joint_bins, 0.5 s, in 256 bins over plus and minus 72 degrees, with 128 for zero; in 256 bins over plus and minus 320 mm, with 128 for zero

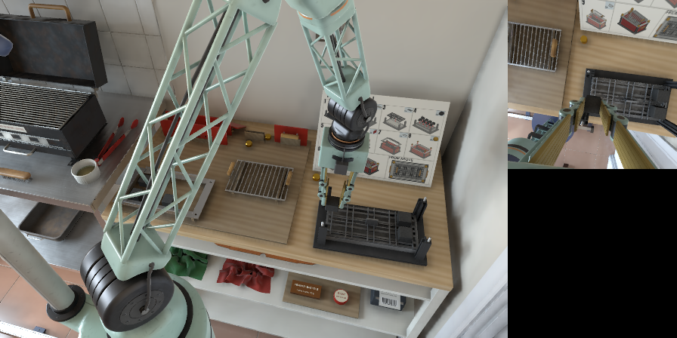R joints 29 31 125 3 24 -43, 559 -284 161, 0 3 -100, 19 -98 -3, 39. Torso joints 153. Base. Camera -176 -402 1054, 61 32 -72, 41 -91 -5

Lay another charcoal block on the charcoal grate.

143 136 112 128 136 112 42 128 128 128 128
